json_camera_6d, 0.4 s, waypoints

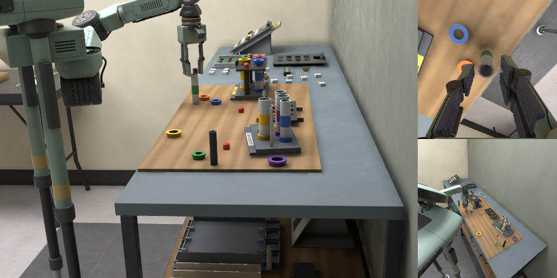R -51 -234 1918, 4 95 32, -91 17 -38, 36. Base. Camera 502, -5 -95 -31
{"arm": {"position": [-0.051, -0.234, 1.918], "rotation": [0.417, 0.269, -0.868, -0.908, 0.170, -0.384], "gripper": 0.036}, "base": [0.000, 0.000, 0.000]}

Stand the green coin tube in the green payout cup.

{"arm": {"position": [-0.049, -0.205, 1.928], "rotation": [0.416, 0.269, -0.868, -0.908, 0.169, -0.383], "gripper": 0.000}, "base": [0.000, 0.000, 0.000]}
